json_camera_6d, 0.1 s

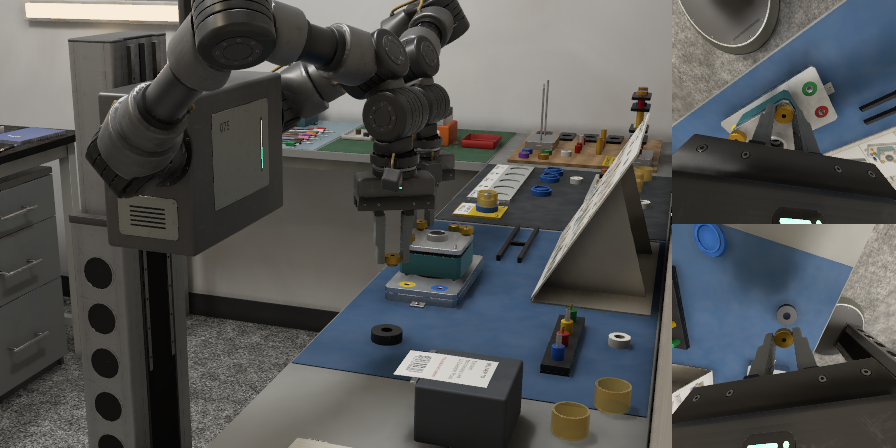R 83 45 1393, 0 96 28, -99 3 -12, 25. L 153 -8 1710, 0 96 27, 91 -11 40, 25. Base. Camera 566, 0 -96 -28
{"right": {"position": [0.083, 0.045, 1.393], "rotation": [0.128, 0.277, -0.952, -0.992, 0.031, -0.124], "gripper": 0.025}, "left": {"position": [0.153, -0.008, 1.710], "rotation": [-0.420, -0.247, 0.873, 0.908, -0.113, 0.404], "gripper": 0.025}, "base": [0.000, 0.000, 0.000]}

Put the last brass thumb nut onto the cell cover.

{"right": {"position": [0.083, 0.045, 1.393], "rotation": [0.128, 0.277, -0.952, -0.992, 0.031, -0.124], "gripper": 0.020}, "left": {"position": [0.154, -0.008, 1.711], "rotation": [0.080, -0.272, 0.959, 0.997, 0.025, -0.076], "gripper": 0.020}, "base": [0.000, 0.000, 0.000]}
